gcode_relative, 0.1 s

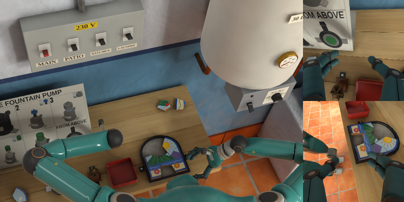R 327 -64 71, -5 66 -75, 100 8 1, 71, tips 0 -44 145, 12 43 146, -12 44 146. L 434 319 95, 42 25 -87, 30 -95 -12, 72, tips 0 45 145, 12 -43 147, -12 -45 147. Base. Camera -480 273 1811, 54 -9 -84, -5 -100 7

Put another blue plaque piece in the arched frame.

T2 G91 G1 X-1.9 Y27.1 Z0.9 A-0.2 B0.2 C2.2 S72.2
